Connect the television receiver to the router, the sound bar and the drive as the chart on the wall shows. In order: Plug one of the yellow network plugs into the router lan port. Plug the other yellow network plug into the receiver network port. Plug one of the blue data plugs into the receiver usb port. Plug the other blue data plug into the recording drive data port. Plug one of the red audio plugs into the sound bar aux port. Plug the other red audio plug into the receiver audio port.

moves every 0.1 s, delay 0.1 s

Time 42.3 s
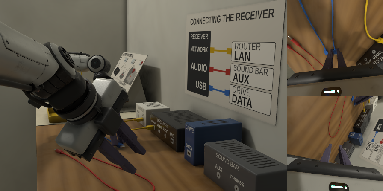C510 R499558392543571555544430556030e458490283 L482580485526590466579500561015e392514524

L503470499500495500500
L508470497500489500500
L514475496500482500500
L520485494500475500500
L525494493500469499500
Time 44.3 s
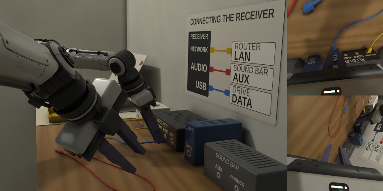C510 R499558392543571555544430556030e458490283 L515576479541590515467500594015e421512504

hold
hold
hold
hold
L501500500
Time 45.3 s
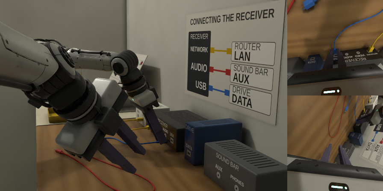C510 R499558392543571555544430556030e458490283 L517576478541590515467500594015e422512502

L504500502
L504500502
L505500501
L505500501
L506500502
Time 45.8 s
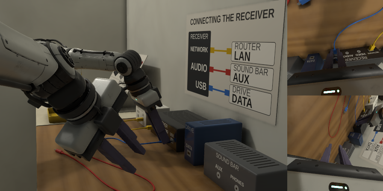C510 R499558392543571555544430556030e458490283 L519576479541590515467500594015e424512501

L507500503
L508500503
L509500503
L511500504
L511500504
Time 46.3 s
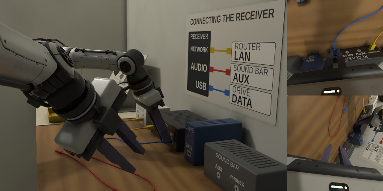C510 R499557392543571555544430556030e458490283 L520576479539591514467500594015e425512499

L511500504
L513500505
L501502500500500500500
hold
hold
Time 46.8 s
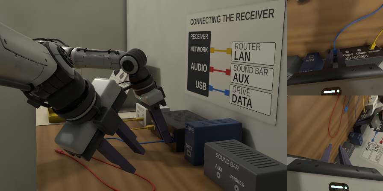C510 R499558392543571555544430556030e458490283 L520576479538591514467499594015e425512498

hold
L502502500
hold
hold
L500502500
L498502499
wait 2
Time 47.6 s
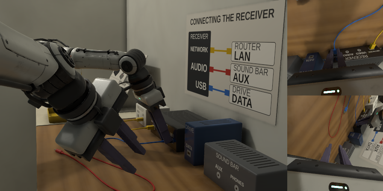C510 R499558392543571555544430556030e458490283 L520576479539591514467499594015e425512499

hold
L498502499500500501515
hold
hold
hold
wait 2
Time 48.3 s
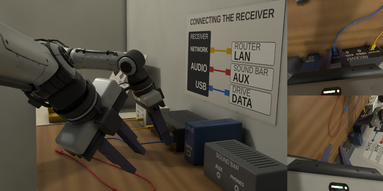C510 R499558392543571555544430556030e458490283 L520577479539591514467499594030e425512499

hold
hold
L498494499
L495488498
L490481497499501501500
L487476496499502502500
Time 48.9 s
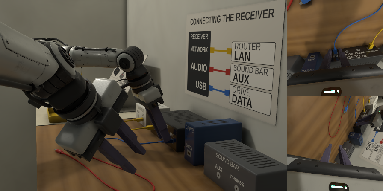C510 R499558392543571556544430556030e458490283 L517572478538591514467500595030e424511501

L483477495498507505500
L479481493497514510500
L472484493497521515500
L467485492498526519500
L467485493499526519500
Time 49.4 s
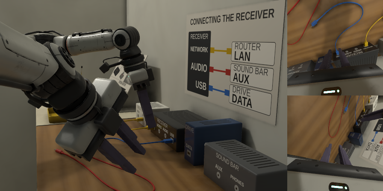C510 R499558392543571555544430556030e458490283 L504561475521598501497499600030e422504504

L471486494500524518500e508485492
L479490496501518513500e510487491
L487494498502511508500
L494498500501505505500
hold
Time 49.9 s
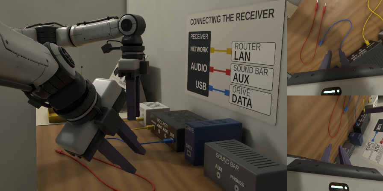C510 R499558392543571555544430556030e458490283 L494557473500600499526501597030e425499501

hold
hold
hold
L498502495500504499500
L496505489500510499500
L493509479501519500500
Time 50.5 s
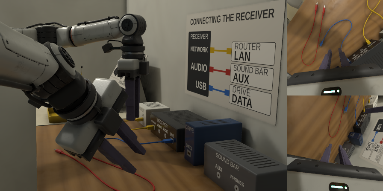C510 R499558392543571555544430556030e458490283 L494558471500600499532500595030e425500501

L490513469501527500500
L488517462500531500500
L487520460500532500500
L489524465500528500500e505510491
L491527474500522500500e503511493
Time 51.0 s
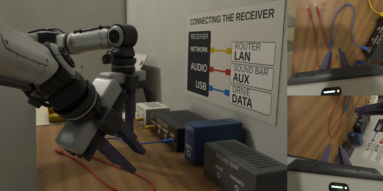C510 R499558392543571555544430556030e458490283 L488567452500600501577499564030e428505497

L495523486500513500500e501509496
L498516494499506500500
L500508498
hold
hold
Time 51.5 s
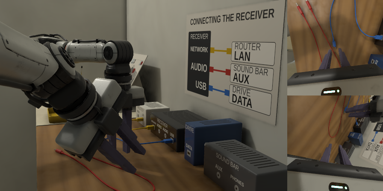C510 R499558392543571555544430556030e458490283 L486575448500600500584500554030e428509496

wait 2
L500502500500500500487
L500504500
L500508500
L499511500
L499512500
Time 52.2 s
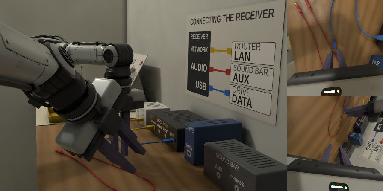C510 R499558392543571555544430556030e458490283 L486578448500600500584500554017e428510496

L500512500
L500509500500499501500
L500505500
L500502500500500500500
hold
